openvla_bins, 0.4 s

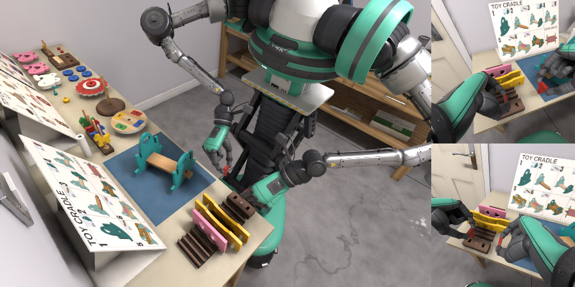R 31 77 796, 30 88 38, -72 47 -51, 9, tips 15 30 124, 17 64 125, 7 45 63, -10 42 56, -22 42 51. L 98 151 754, -40 32 86, 72 -48 51, 10, tips 15 -30 124, 16 -63 125, 6 -45 63, -10 -43 56, -22 -42 51. Base. Camera 747, 6 -69 -72

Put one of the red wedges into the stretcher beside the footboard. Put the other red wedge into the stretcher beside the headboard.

74 89 153 120 129 106 0 128 128 128 128 128 128 128 128 128 128 128 128 128 128 128 101 105 136 141 106 128 0 128 128 128 128 128 128 128 128 128 128 128 128 128 128 128 128 128 128
